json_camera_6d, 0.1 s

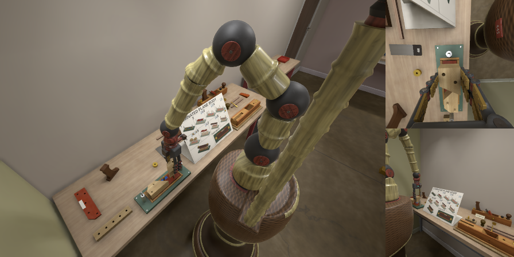R -106 198 938, -3 72 69, 74 48 -47, 53. Base. Camera 914, 2 -72 -69
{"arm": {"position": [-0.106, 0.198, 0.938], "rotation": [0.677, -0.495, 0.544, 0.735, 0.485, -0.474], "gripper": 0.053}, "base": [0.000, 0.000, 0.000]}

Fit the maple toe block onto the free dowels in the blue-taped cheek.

{"arm": {"position": [-0.106, 0.200, 0.940], "rotation": [0.678, -0.494, 0.544, 0.735, 0.485, -0.474], "gripper": 0.044}, "base": [0.000, 0.000, 0.000]}
